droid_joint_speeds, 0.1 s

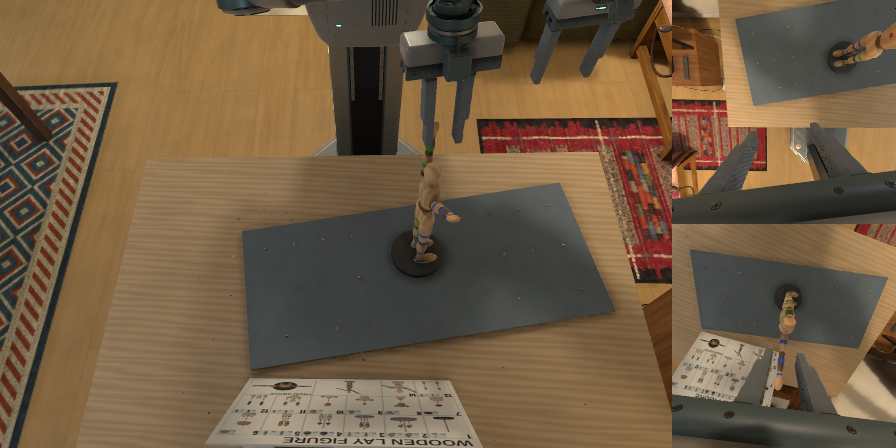R joints 121 -3 -85 62 -75 99 59, 629 121 464, 23 4 -97, -16 99 0, 35. L joints 146 59 -114 114 -56 102 62, 444 352 408, 0 0 -100, 16 -99 0, 80. Torso joints 759. Base. Camera 1128 7 1089, -48 -6 -88, -3 100 -6

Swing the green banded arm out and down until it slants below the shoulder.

[0.03, 0.09, 0.07, 0.25, 0.14, 0.05, 0.21, 0.73, 0.00, 0.00, 0.00, 0.00, 0.00, 0.00, 0.00, 0.38, 0.000, 0.000, 0.000, 0.00]
